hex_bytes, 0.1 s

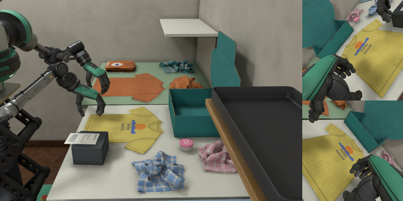R -244 491 1021, 0 100 1, 91 0 41, 45, tips 15 17 124, 21 77 125, 4 76 125, -12 77 122, -28 80 109. L -259 490 1253, 0 100 0, -93 0 36, 45, tips 14 -17 124, 21 -77 125, 4 -77 125, -12 -77 122, -28 -80 110. Base. Camera 1418, 0 40 92, 100 0 0

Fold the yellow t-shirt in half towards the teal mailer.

80E7CB8487F87FF7D586D8008008008008008008008008008008008008008008008538008417F280981D85D800800800800800800800800800800800800800800800800800800
